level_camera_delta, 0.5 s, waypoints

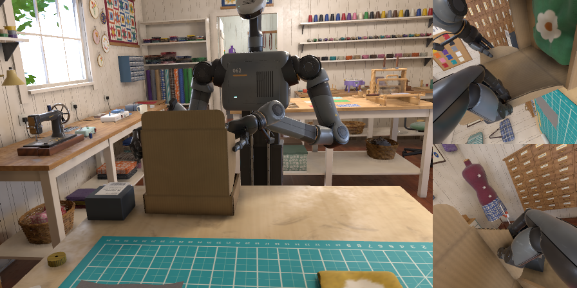R -247 263 1023, 4 47 -88, -100 1 -4, 0, tips 17 38 122, 24 52 124, 6 54 124, -14 59 120. L 36 262 988, -24 34 -91, 97 1 -26, 0, tips 17 -36 123, 24 -51 124, 6 -54 123, -14 -59 121. Base. Camera 470, -1 24 97, 100 4 0

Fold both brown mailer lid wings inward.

R516501499498515500500t500509497i500494498m500492496r500501501 L484501503500484500500t501489497i500503499m500500501r500502500 B500500500
